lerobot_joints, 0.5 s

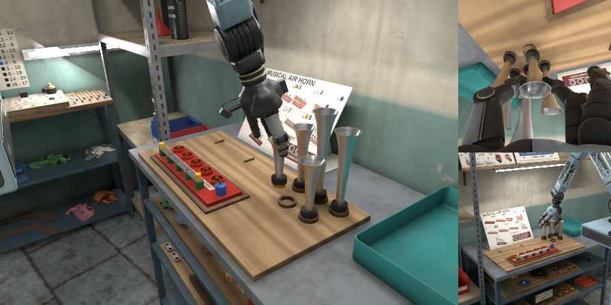R joints 11 40 16 118 -76 18 6, 718 -7 186, 32 -12 -94, 38 92 1, 27, tips 0 -27 174, 30 106 170, 0 23 178, -30 107 170. Torso joints 709. Base. Camera 211 -593 523, 48 77 -42, 84 -54 -4
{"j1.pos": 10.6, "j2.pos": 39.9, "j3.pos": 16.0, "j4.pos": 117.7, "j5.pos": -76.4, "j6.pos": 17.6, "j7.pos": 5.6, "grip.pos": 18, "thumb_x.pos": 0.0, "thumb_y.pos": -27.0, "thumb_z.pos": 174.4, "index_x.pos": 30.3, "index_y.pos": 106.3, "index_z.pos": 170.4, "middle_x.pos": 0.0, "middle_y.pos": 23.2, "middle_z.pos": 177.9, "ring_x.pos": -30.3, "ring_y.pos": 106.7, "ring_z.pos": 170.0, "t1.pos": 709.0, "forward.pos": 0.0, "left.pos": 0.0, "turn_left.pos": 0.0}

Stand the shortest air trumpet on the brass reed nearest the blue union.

{"j1.pos": 11.7, "j2.pos": 32.9, "j3.pos": 23.4, "j4.pos": 126.2, "j5.pos": -78.0, "j6.pos": 13.1, "j7.pos": -4.2, "grip.pos": 8, "thumb_x.pos": 0.0, "thumb_y.pos": -12.5, "thumb_z.pos": 170.3, "index_x.pos": 30.3, "index_y.pos": 96.0, "index_z.pos": 175.6, "middle_x.pos": 0.0, "middle_y.pos": -3.4, "middle_z.pos": 166.8, "ring_x.pos": -30.3, "ring_y.pos": 94.9, "ring_z.pos": 176.1, "t1.pos": 708.9, "forward.pos": 0.0, "left.pos": 0.0, "turn_left.pos": 0.0}
